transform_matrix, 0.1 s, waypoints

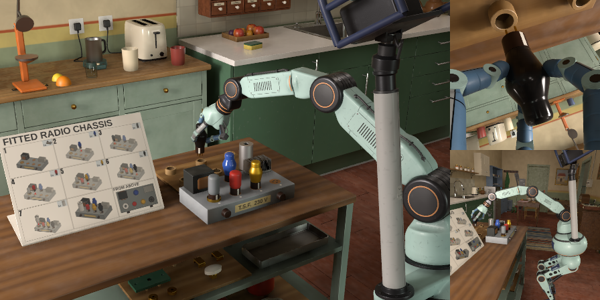R 752 204 121, 58 21 -79, 47 70 53, 41, tips 0 -27 146, 26 15 146, -25 14 146. Base. Camera -838 1166 854, 77 -51 -39, -55 -83 0
matrix: -0.663 0.472 0.581 0.752 0.682 0.701 0.208 0.204 -0.309 0.534 -0.787 0.121; gripper: 0.041; thumb: 0.000 -0.027 0.146; index: 0.026 0.015 0.146; middle: -0.025 0.014 0.146
base: 0.000 0.000 0.000

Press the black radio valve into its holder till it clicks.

matrix: -0.667 0.466 0.581 0.752 0.676 0.707 0.208 0.204 -0.314 0.532 -0.787 0.135; gripper: 0.027; thumb: 0.000 0.003 0.129; index: -0.011 -0.007 0.121; middle: 0.011 -0.007 0.121
